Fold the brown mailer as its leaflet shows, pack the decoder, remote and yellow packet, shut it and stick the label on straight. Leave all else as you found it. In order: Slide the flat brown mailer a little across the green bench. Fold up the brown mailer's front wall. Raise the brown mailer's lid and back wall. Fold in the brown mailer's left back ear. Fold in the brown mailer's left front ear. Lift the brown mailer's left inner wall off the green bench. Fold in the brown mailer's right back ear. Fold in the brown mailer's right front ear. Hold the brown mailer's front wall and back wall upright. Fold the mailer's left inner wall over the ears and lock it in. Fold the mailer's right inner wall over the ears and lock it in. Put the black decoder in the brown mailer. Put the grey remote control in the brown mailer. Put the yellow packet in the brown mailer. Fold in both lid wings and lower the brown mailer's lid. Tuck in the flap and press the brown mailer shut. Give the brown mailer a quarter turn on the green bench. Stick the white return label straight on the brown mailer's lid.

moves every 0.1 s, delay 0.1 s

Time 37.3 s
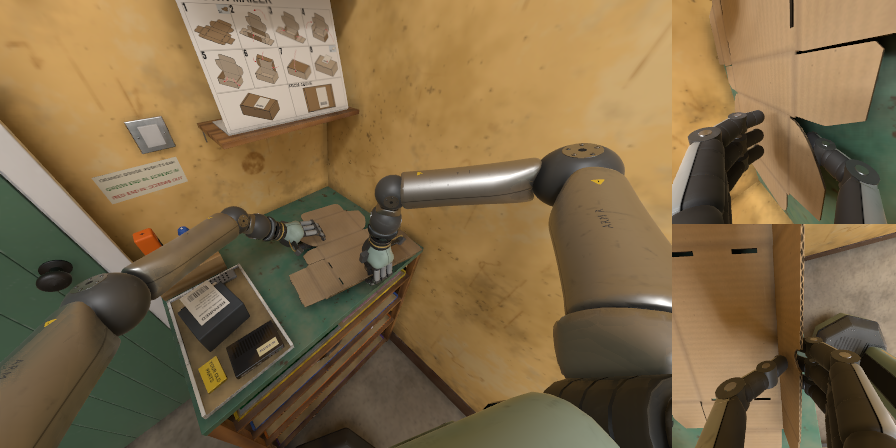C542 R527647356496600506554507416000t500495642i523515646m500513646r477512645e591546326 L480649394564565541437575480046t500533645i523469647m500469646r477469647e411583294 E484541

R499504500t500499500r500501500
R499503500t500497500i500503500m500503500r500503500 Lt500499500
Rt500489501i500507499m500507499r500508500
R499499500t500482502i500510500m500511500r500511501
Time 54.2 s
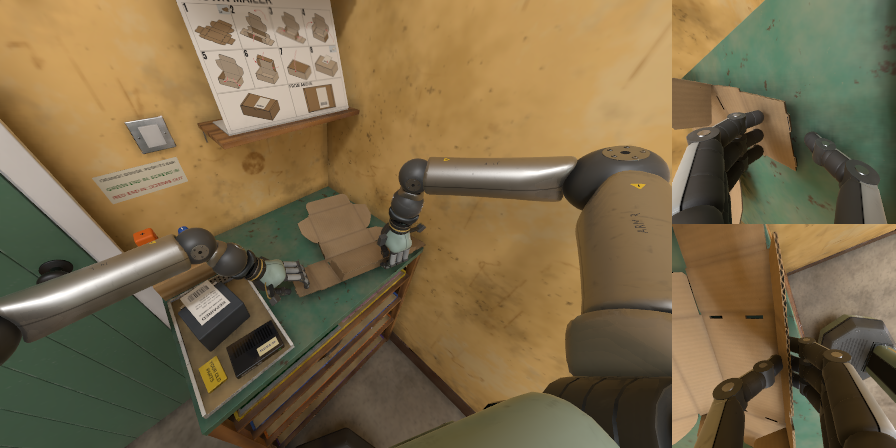C542 R541640366496600508543509410000t500491644i523506646m500506646r477506646e600544321 L470650348552582525423557472046t500533645i523469646m500469646r477469647e382577278 E484541

L516499507
R500505499 L510497504
R499512499 L503494501
R499515499e495504504 L501493500
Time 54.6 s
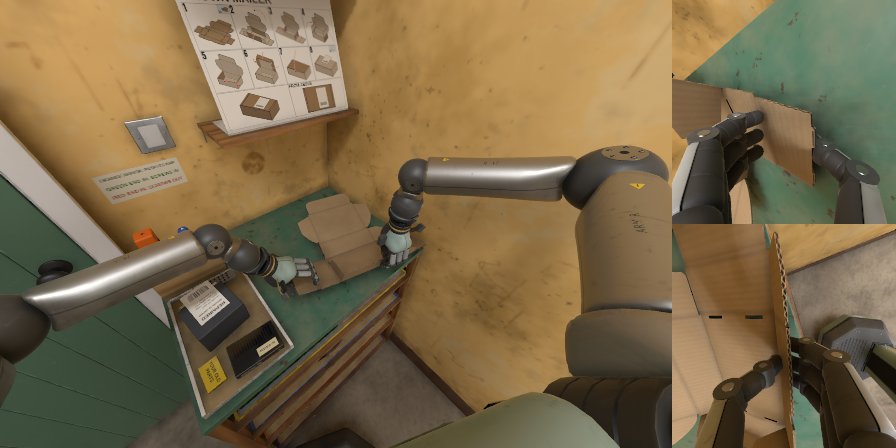C542 R541643366496600508543508410000t500491644i523506646m500506646r477506646e600545321 L475649350551582525423557472046t500533645i523469646m500469646r477469647e385577281 E484541

R499515498 L501493500
R499514499 L501494499
R500514499 L502493499
R500508499 L503489500
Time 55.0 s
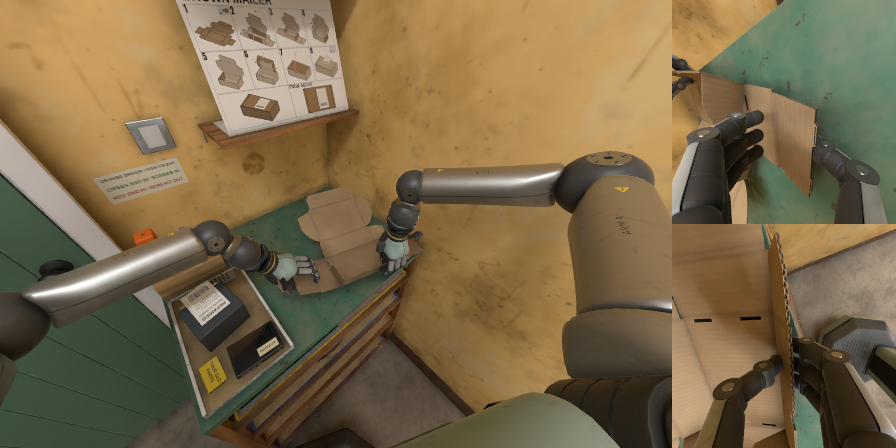C542 R541649366496600508543508410000t500491644i523507646m500506646r477506646e599548322 L476648351551582525423557472046t500533645i523469646m500469646r477469647e386576281 E484541

L506485502
L510479504
L513473506
L517471508
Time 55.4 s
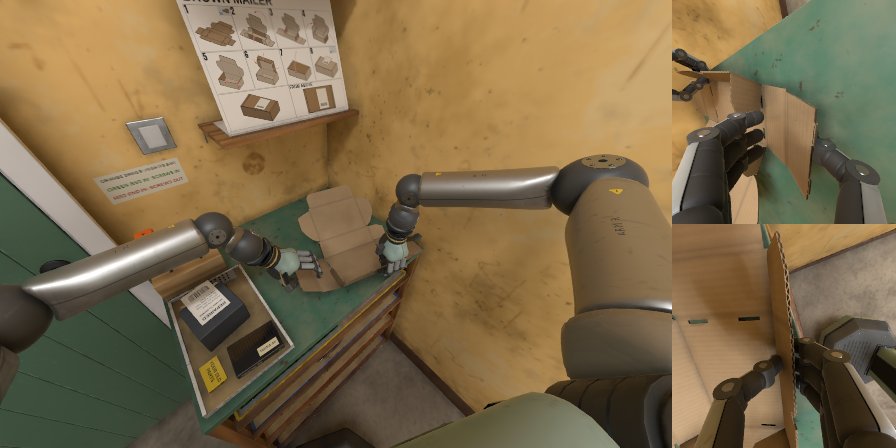C542 R541650366496600508544509410000t500491644i523507646m500506646r477506646e599548322 L479640352551582525423557472047t500533645i523469646m500469646r477469647e389572285 E484541

L520474509
L523477510
L524479511t500498500e521486515
L525484511e523487515
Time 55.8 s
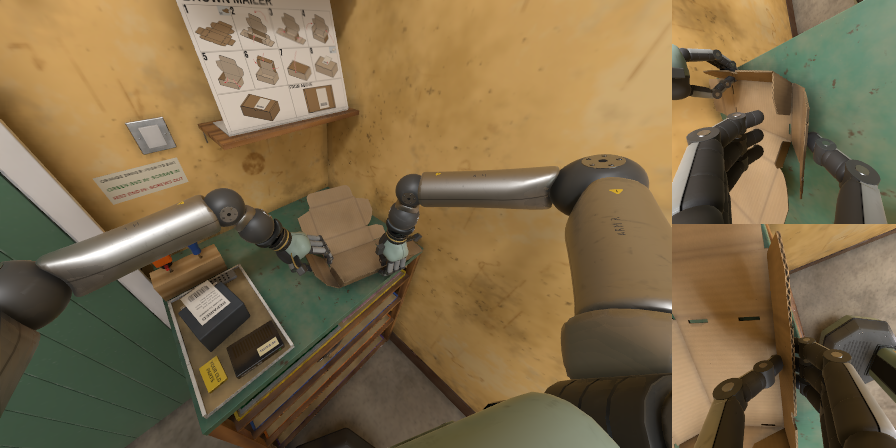C542 R540650366496600508543509410000t500491644i523507646m500506646r477506646e599548322 L488630357552582525423557472047t500533645i523469646m500469646r477469647e396566291 E484541

L527487512
L528491513
L529494514
L529499513
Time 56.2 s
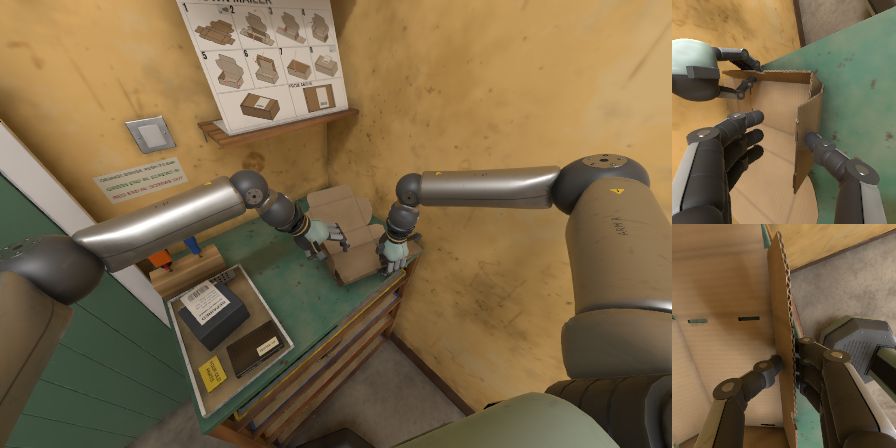C542 R540650366496600508543509410000t500491644i523507646m500506646r477506646e599548322 L500625363551582524423557472047t500533645i523469646m500469646r477469647e408563297 E484541

L528503513
L522504510t500498500
L515503507
L503499501
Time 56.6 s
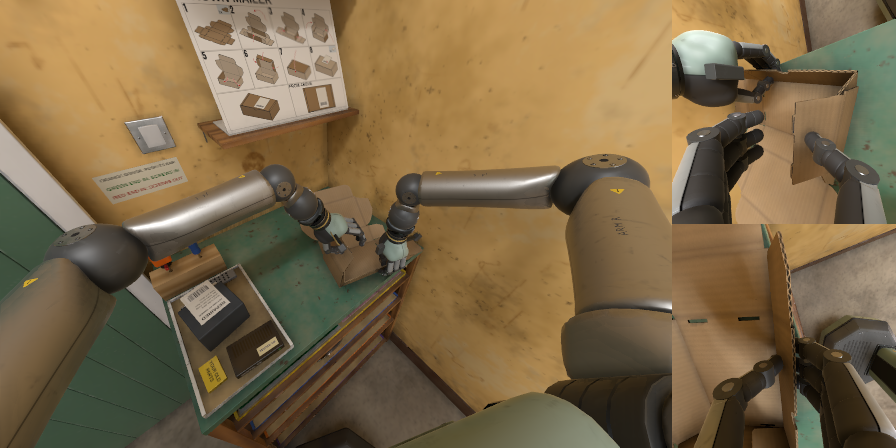C542 R540650366496600508543509410000t500491644i523507646m500506646r477506646e598548322 L511626368551582524422557472047t500533645i523469646m500469646r477469647e419563301 E484541

L492495495t500497499
L482491491
L477489488
L475488487e475494492
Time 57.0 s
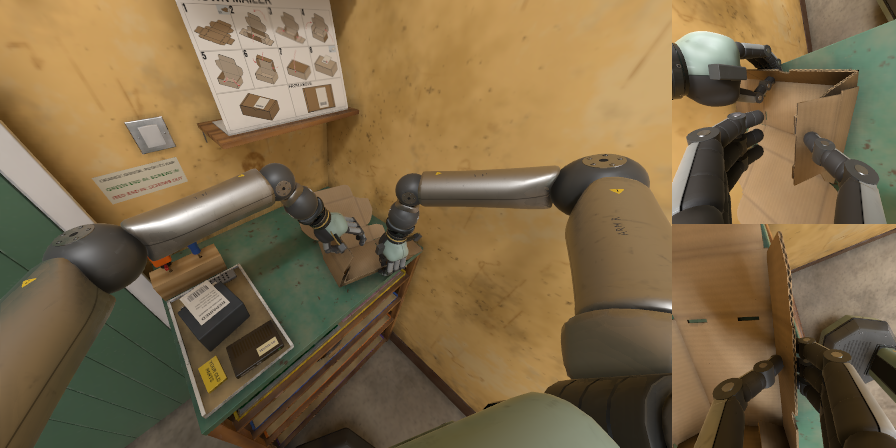C542 R540650366496600508543509410000t500491644i523507646m500507646r477506646e598548322 L505623365551582525423557472045t500531645i523469646m500469646r477469647e412562298 E484541

L474489486
L474489486
L475490487t500501500
L480491490
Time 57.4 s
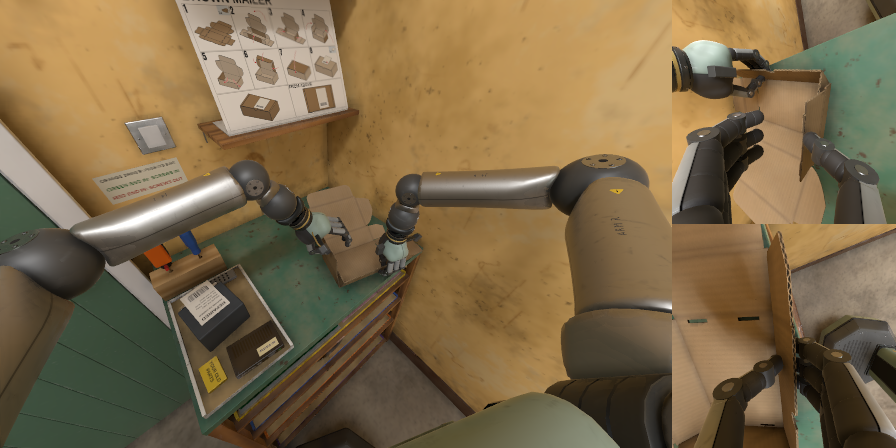C542 R540650366496600508543509410000t500491644i523507646m500506646r477506646e599548322 L496619360551582525423557472044t500531644i523469646m500469646r477469647e401560294 E484541

L486494492
L492497495
hold
hold
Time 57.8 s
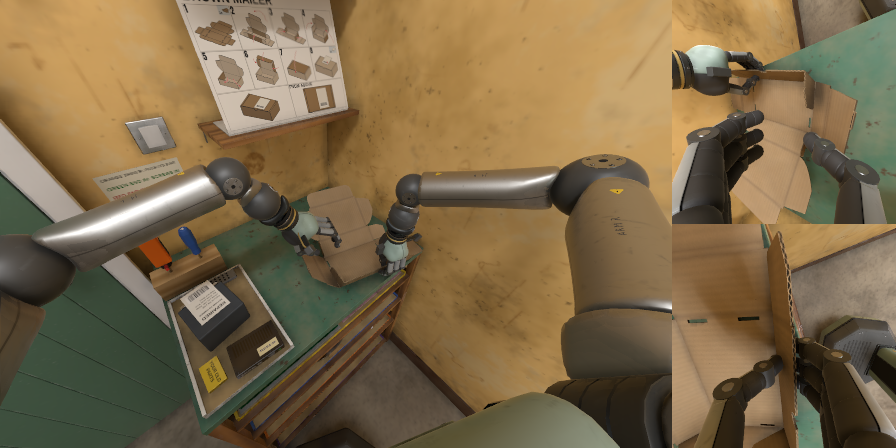C542 R540650366496600508543509410000t500491644i523507646m500506646r477506646e599548322 L491617358551582525423557472045t500532644i523469646m500469646r477469647e397560292 E484541

Rt500518491i500488495m500491496
R500501499 L500499499500501501500t500499500i500501500m500501500r500502500
R499499498 L500500496502507504500t500496500i500504500m500504500r500505500
R498496497 L500501493503513507500r500505500
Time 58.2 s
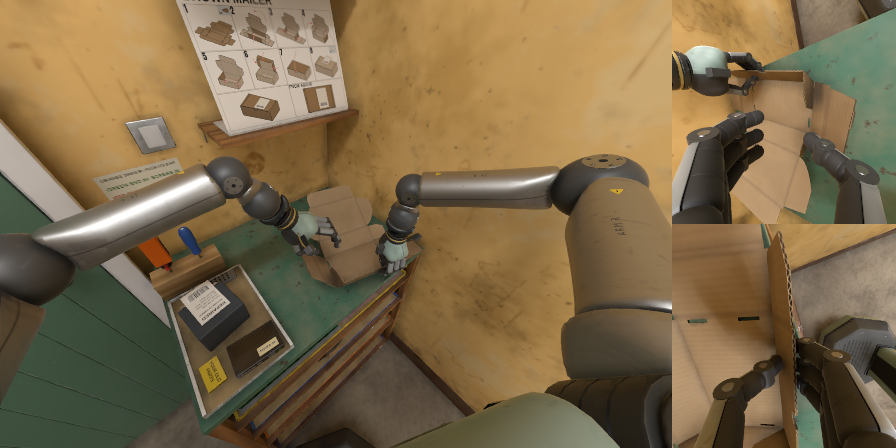C542 R540650366496600508543509410000t500491644i523507646m500507646r477506646e599548322 L491617357550583523420555476043t500531644i523470646m500470646r477471647e398559292 E484541

R496496494 L498501488503515509500t500496500i500504500m500504500r500505500
R493497491500499500500 L496501483503515509500t500496500i500504500m500504500
R490498488500498500500 L493501480504515509500t500498500i500501500m500501500
R488499487500498500500 L491501478503515510500t500491498i500504499m500504499r500505499
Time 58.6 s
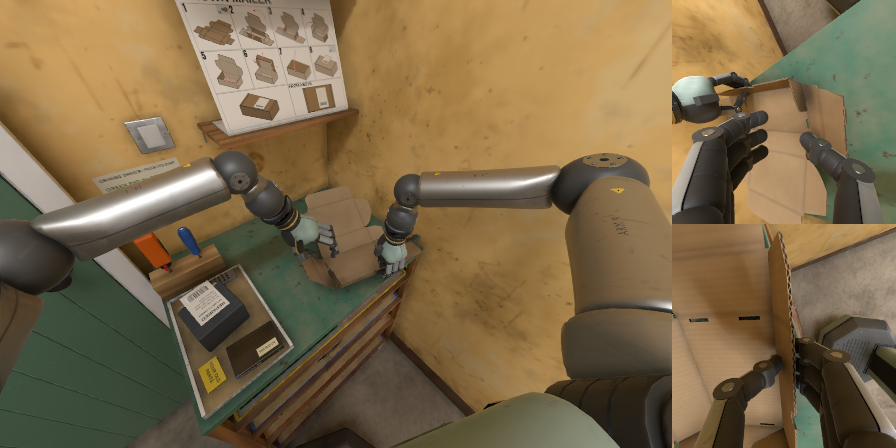C542 R538649362496600508545509411000t500491644i523507646m500507646r477506646e598548322 L489618351544588517410544498035t500527644i523474646m500474646r477475647e399554293 E484541

R487499487500498500500 L491501478503515510500t500499500i500502500m500502500r500501500e502484500
R487499486500498500500 L492502478503515509500t500495499i500503500m500503500r500503499
R488499486500498500500 L492502479503515509500t500503501i500500501m500500501r500499500
R488499486500498500500 L492502478502515510500e504482500
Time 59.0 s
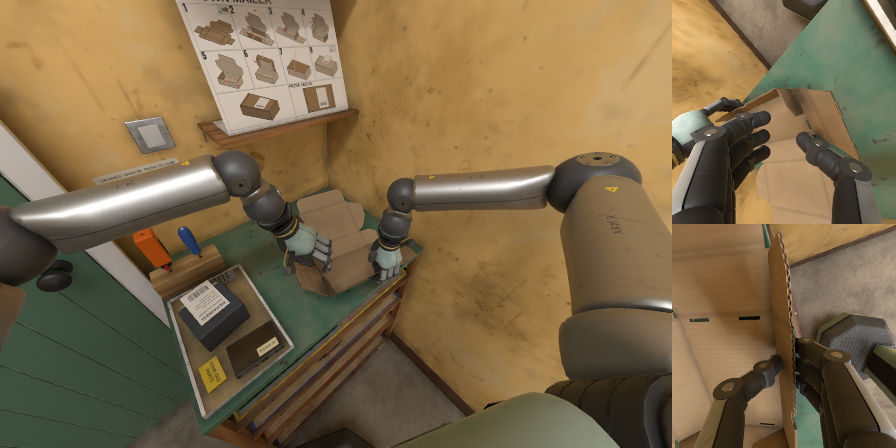C542 R532649356496600508547509412000t500491644i523507646m500507646r477506646e596548323 L485619341533594512407529524030t500523644i523476646m500476646r477478646e399548292 E484541

R488499486500498500500 L494502478502515510500t500503501e506478500
R488499486500498500500 L495503479502514509500e506482500
R487499486500498500500 L496504479502514509500e507486501
R487499487500498500500 L496505480501515509500e510485502
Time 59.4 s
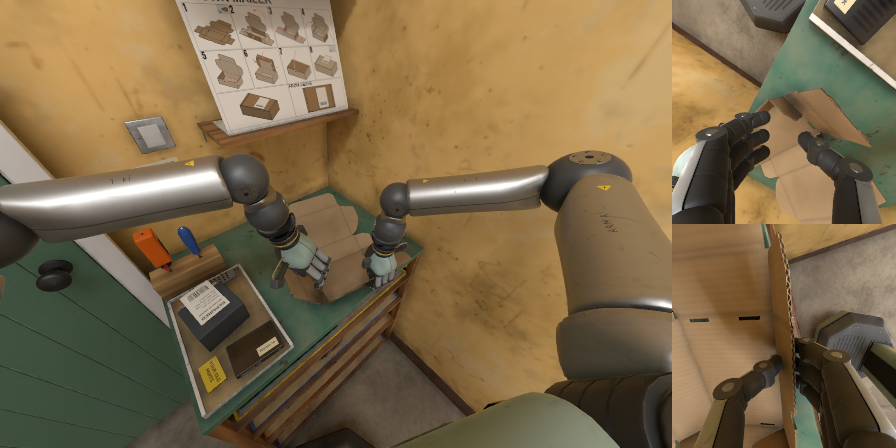C542 R527649352495600508549509413000t500491644i523507646m500507646r477506646e594548325 L483621333523597510411517542032t500525645i523476647m500476647r477477646e402540292 E484541

R488500487500498500500 L498507480501516508500e513483502
R488500486500498500500 L500507481500515508500e514486503
R488499486500498500500 L502509482499515508500e517494506
R488499487500498500500 L504511483499516507500e519497507
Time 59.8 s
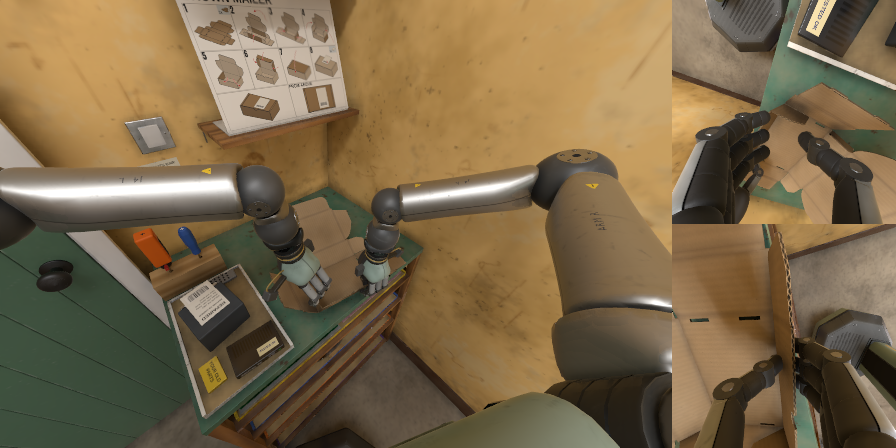C542 R522649347495600508552509415000t500491644i523507646m500507646r477506646e590548326 L483625325513599506421507562032t500525645i523476647m500476647r477477646e408534294 E484541

R489500488500498500500 L508513485499516507500e523497508
R490500489500498500500 L511513488498516507500e529493508
R493499492 L513513492497516507500e535489507
R496498495 L514512495498516506500
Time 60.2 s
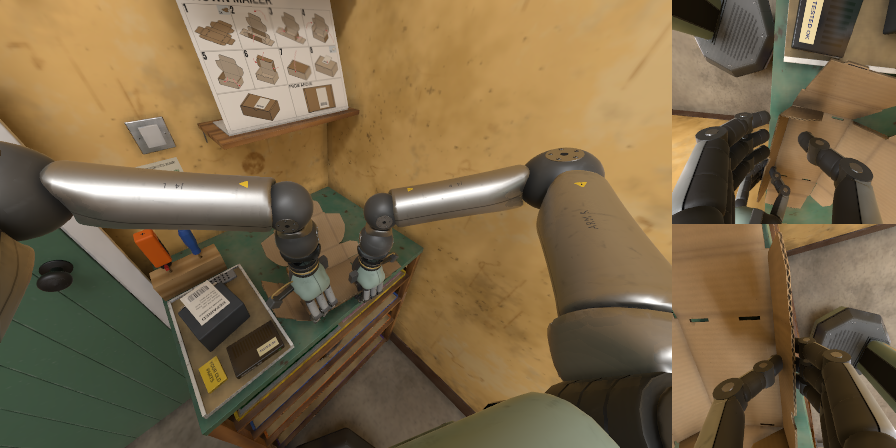C542 R518649342495600508554509416000t500491644i523507646m500507646r477506646e587548328 L487631320503600501439501579032t500525645i523476647m500476647r477477646e420531297 E484541

R498499497 L509507497499510504500
hold
hold
hold
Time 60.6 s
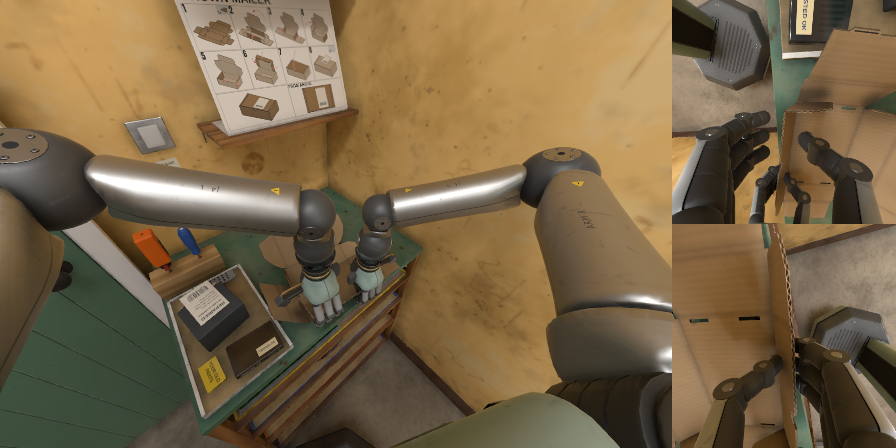C542 R517649342495600508554509416000t500491644i523507646m500507646r477506646e587548328 L489633320500600500446500584032t500525645i523476647m500476647r477477646e425531298 E484541

Rt500514493i500490495m500493497r500493497
Rt500505498i500497499m500498499r500498499
Rt500499500i500501500m500501500r500501500
L500500499
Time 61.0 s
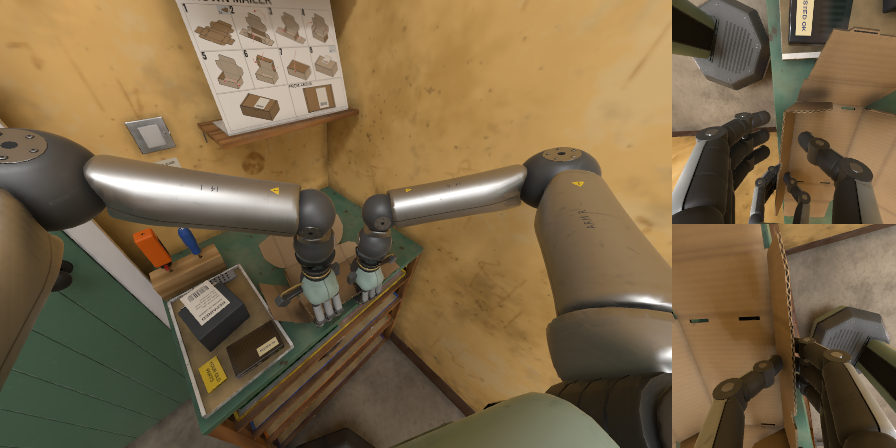C542 R517649342495600508554509416001t500490644i523508647m500508646r477508647e587548328 L489633320500600500446500584032t500525645i523476647m500476647r477477646e425531298 E484541

Rt500499500i500501500m500501500
Rr500501500
Rt500497500i500503500m500503500r500503500
Rt500492500i500507500m500507500r500508500
Rt500488500i500510500m500510500r500511500
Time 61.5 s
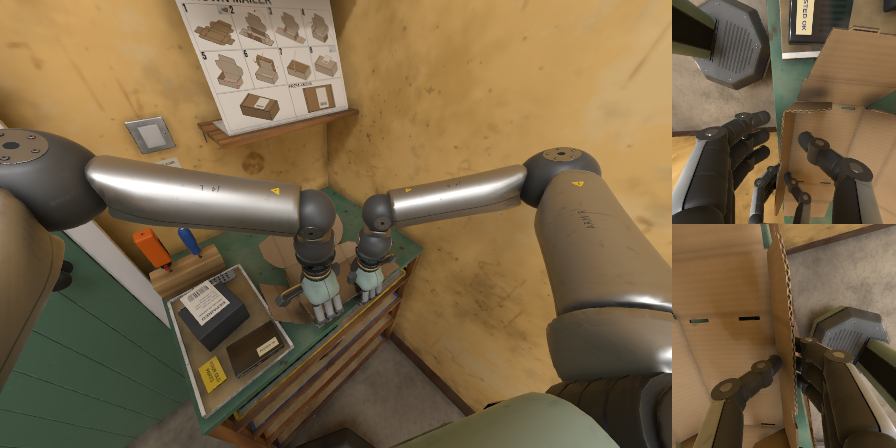C542 R517649342495600508554509416004t500488644i523510647m500510646r477510647e587548328 L489633320500600500446500584032t500525645i523476647m500476647r477477646e425531298 E484541

Rt500487500i500512500m500512500r500512500
Rt500487500i500513500m500513500r500512500
Rt500488500i500513500m500513500r500512500
Rr500509500
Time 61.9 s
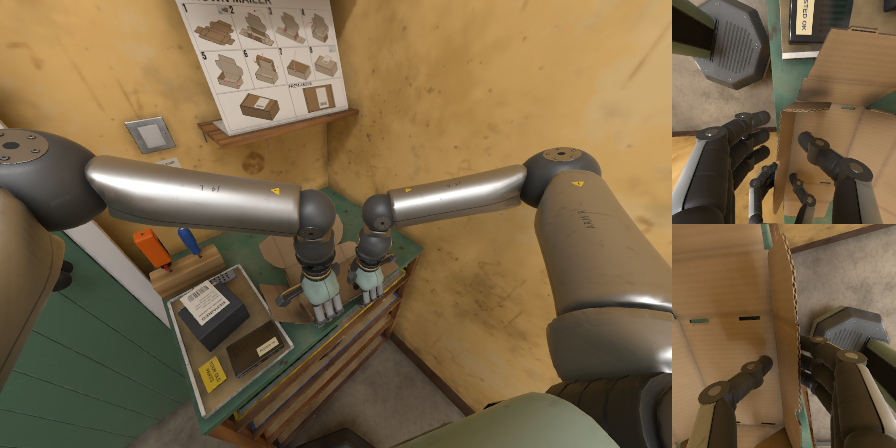C542 R517649342495600508554509416035t500473645i523526647m500526646r477525647e587548328 L489633320500600500446500584032t500525645i523476647m500476647r477477646e425531298 E484541

Rr500506500
hold
hold
hold
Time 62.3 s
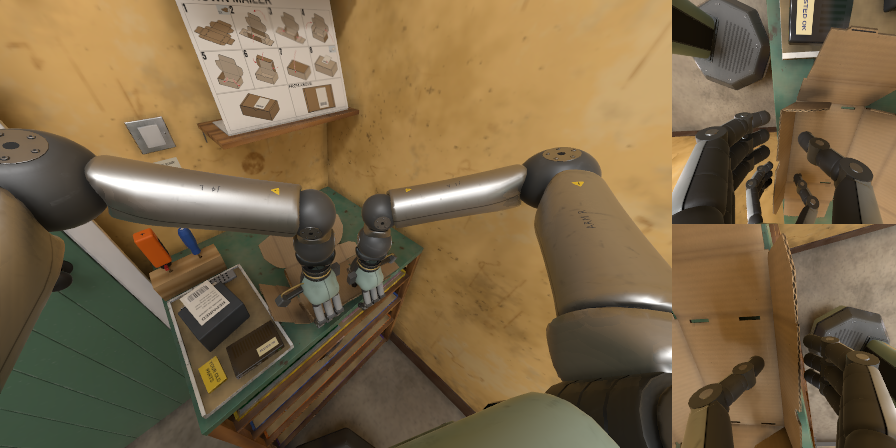C542 R517649342495600508554509416045t500468645i523531647m500531646r477531647e587548328 L489633320500600500446500584032t500525645i523476647m500476647r477477646e425531298 E484541

hold
R500498498
R502492497501500500500
R505486496502501501500
R506483495503501502500e513490493
R507483495503501502500 L500499499
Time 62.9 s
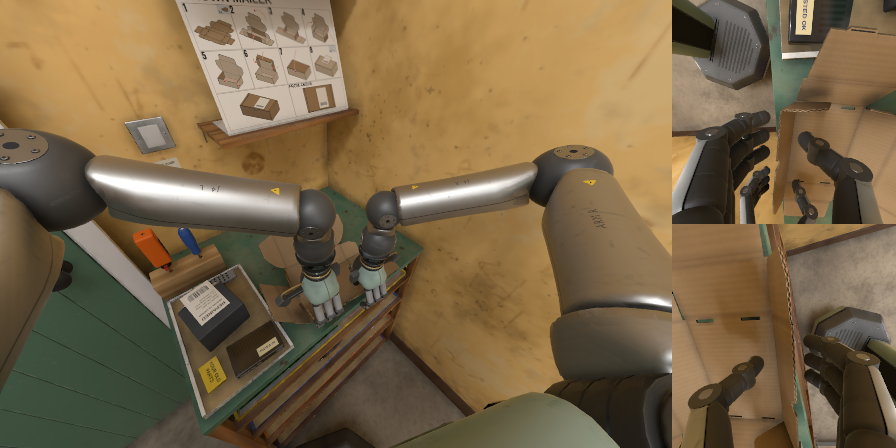C542 R519644341493599510553512416045t500468645i523531647m500531646r477531647e591545326 L489633320500600500446500584032t500525645i523476647m500476647r477477646e425531298 E484541

R506480498 L504501501
R505479504500501501500 L509503505500501500500
R504482515496504503500 L515505509
R503487525493507506500 L518508511
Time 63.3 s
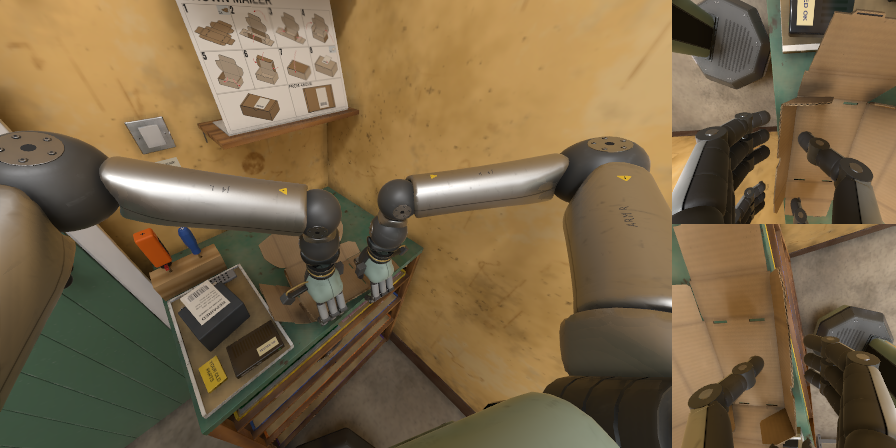C542 R522636344491599510550513414045t500468645i523531647m500531646r477531647e596542323 L493634323500600500447500584032t500525645i523476647m500476647r477477646e430532299 E484541

R502494531491509508500 L515514510500501500500
R500499534491511509500 L510518508
R498501534490511510500 L503522506
R498500534490511510500 L497525504
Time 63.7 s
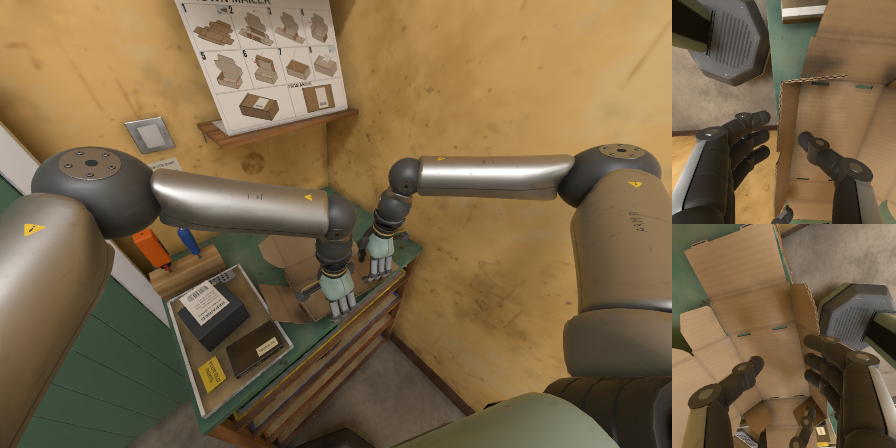C542 R522635358478598498535506406045t500468645i523531647m500531646r477531647e598545322 L498642327499600499447500585032t500525645i523476647m500476647r477477646e436538301 E484541

R499500534491511509500e491506506 L493522507499500498500
R499501534491511509500e487506508 L490517512498500498500
R499500535491511510500 L490514511498500498500
R500501534491511510500 L494512508498500498500
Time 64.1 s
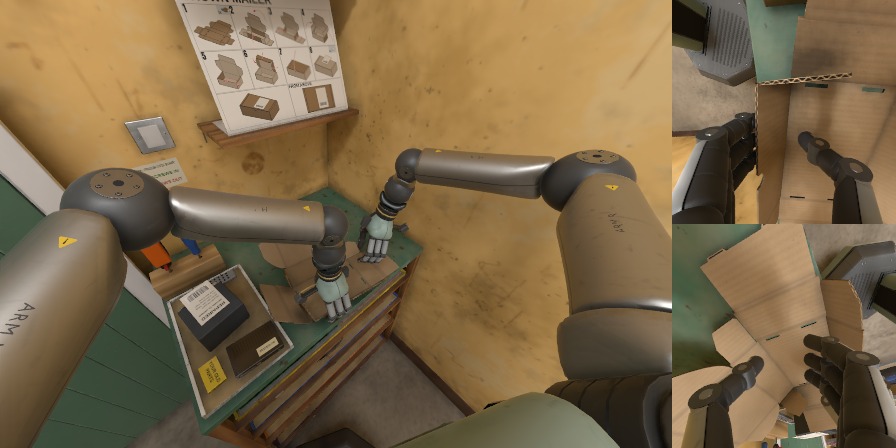C542 R522636373463592489519495402045t500468645i523531647m500531646r477531647e594548325 L495651331502600497447504585032t500525645i523476647m500476647r477477646e435544302 E484541

R500502533491511510500 L496510504
R499504531491511509500 L498508501
R498509526491510508500 L499507499
R496516520492509508500 L499507499
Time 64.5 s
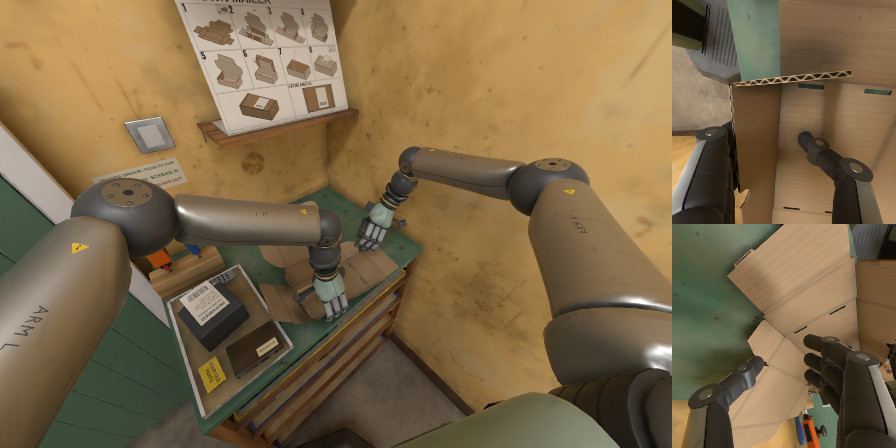C542 R521639388447583482503481402045t500468645i523531647m500531646r477531647e583554330 L494654333502600496447505585031t500525644i523476647m500476647r477476646e435546303 E484541

R495524515493509508500 L500508498t500501501
R495528511493508507500 L500507498
R496524508495506505500 Lt500503502
R497518505497505504500
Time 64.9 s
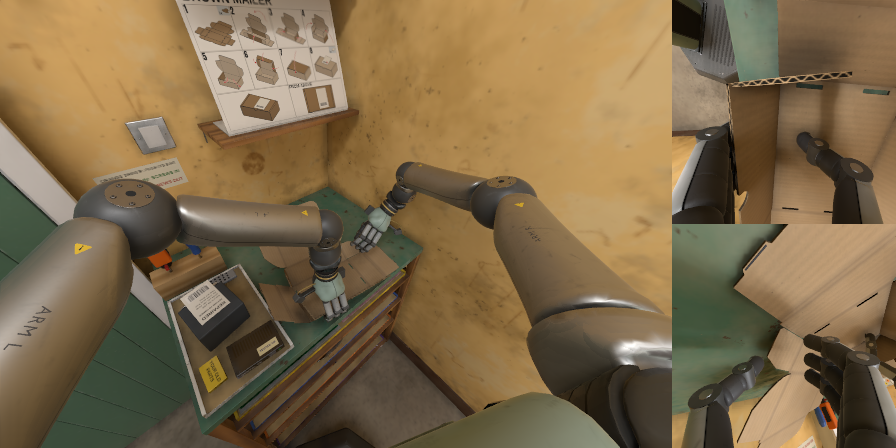C542 R520650393437576481496472404045t500468645i523531647m500531646r477531647e573565333 L494654333502600497447504585030t500523643i523475647m500475647r477476646e435547303 E484541

R498509502498503502500 Lt500504503
Lm500501500r500501501
Lt500505503i500501500
hold
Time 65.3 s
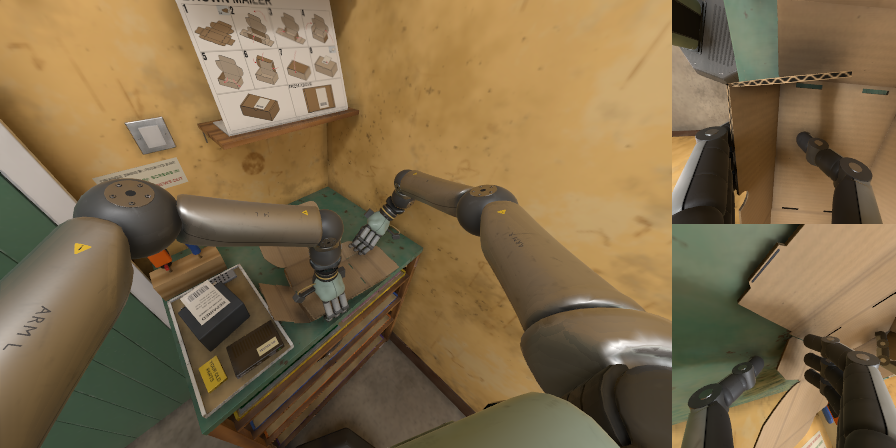C542 R519652394436575481494470405045t500468645i523531647m500531646r477531647e571567333 L494654333502600497447503585030t500524644i523476647m500476647r477476647e436547303 E484541

R499499497 Lr500501500
R492501491 Lt500506503
R486501485 Lr500501499
R487498482 Lt500507503i500501499m500501499
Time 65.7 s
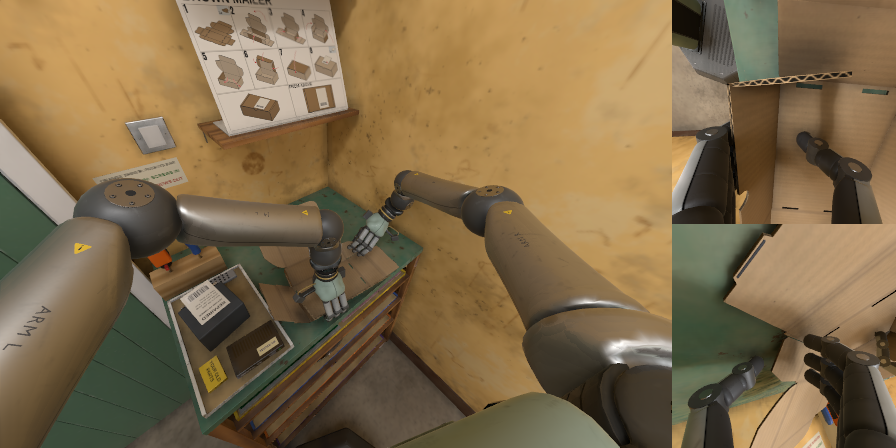C542 R516652391436575481494471405045t500468645i523531647m500531646r477531647e575568332 L494654333502600497447503585030t500524644i523476647m500476647r477476647e436546303 E484541

R494493483
R501487484 Lt500507503
R506483484500498500500 Lt500508503
R506483483502495500500
